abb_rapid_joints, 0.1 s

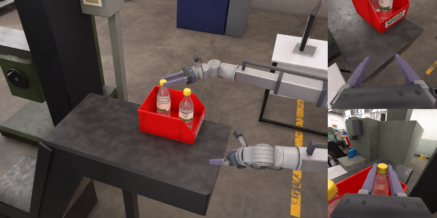R joints 50 149 157 78 -43 99, 741 -740 213, 98 -13 -14, -13 -99 0, 31. L joints -31 139 154 38 -63 121, 671 -354 79, 11 -70 -71, -99 -16 0, 76. Torso joints 876. Camera 1179 262 936, -31 -72 -63, -92 40 0
T_ROB_R: MoveAbsJ [49.6,149.5,156.6,78.1,-42.5,99.0], vmax, fine, tool0;
T_ROB_R: g_MoveTo 30.5;
T_ROB_L: MoveAbsJ [-30.9,139.5,153.7,37.6,-62.9,120.6], vmax, fine, tool0;
T_ROB_L: g_MoveTo 75.5;
Set_torso [875.5];

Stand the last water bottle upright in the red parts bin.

T_ROB_R: MoveAbsJ [49.6,149.7,156.9,77.8,-42.8,99.2], vmax, fine, tool0;
T_ROB_R: g_MoveTo 57.5;
